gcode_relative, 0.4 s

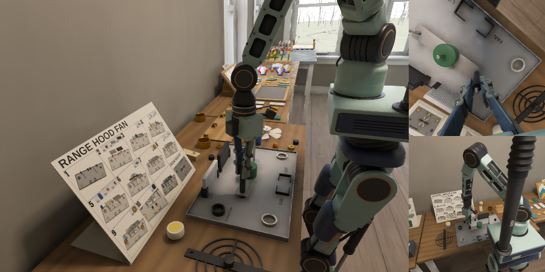R 324 255 109, 0 1 -100, -80 60 0, 16. Base. Camera 176 883 535, 35 -83 -44, -93 -37 -5

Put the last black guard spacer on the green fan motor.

G91 G1 X-0.1 Y-0.2 Z1.0 A0.0 B0.0 C-0.2 S30.7
